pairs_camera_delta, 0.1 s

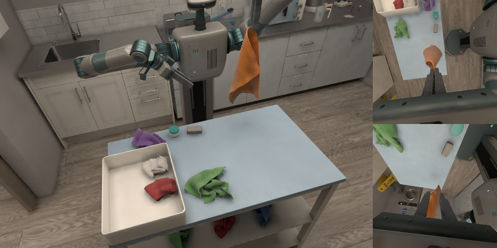R 11 -187 1076, 73 38 57, -25 -62 74, 30. L 281 -405 984, 8 75 65, -26 -62 74, 3. Base. Camera 1761, -7 -75 -66

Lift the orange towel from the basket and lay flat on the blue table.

R: position x=+0 y=+0 z=+0 | L: position x=+0 y=+0 z=+0 rotation rx=+0.0 ry=+0.1 rz=+0.1 grip=-1 | base forward=+0 left=+0 turn_left=+0.0
